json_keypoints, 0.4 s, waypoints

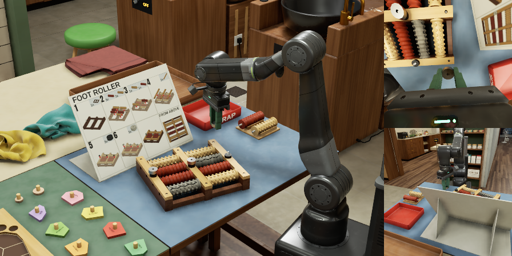R 517 -57 130, 0 1 -100, 88 -47 0, 27. Base. Camera -529 1541 1168, 51 -71 -48, -81 -58 -1
{"arm": {"points": [516.8, -57.9, 250.4, 495.9, -45.8, 130.5, 537.3, -68.2, 130.3]}, "base": [0.0, 0.0, 0.000]}

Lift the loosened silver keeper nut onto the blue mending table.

{"arm": {"points": [558.5, -84.5, 205.2, 555.7, -66.2, 85.2, 561.2, -102.8, 85.2]}, "base": [-0.2, 0.1, 0.000]}
